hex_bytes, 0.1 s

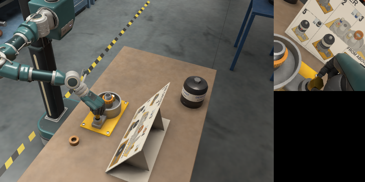R -141 947 849, 1 100 0, 95 -1 -31, 11, tips 15 28 124, 15 64 125, 6 45 63, -10 43 56, -22 42 51. Base. Camera 1053, 4 68 73, 100 -6 0

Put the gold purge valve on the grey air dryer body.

7FF7FD8207E87F37FFFFF800800800800800800800800800800800800800800800800800800
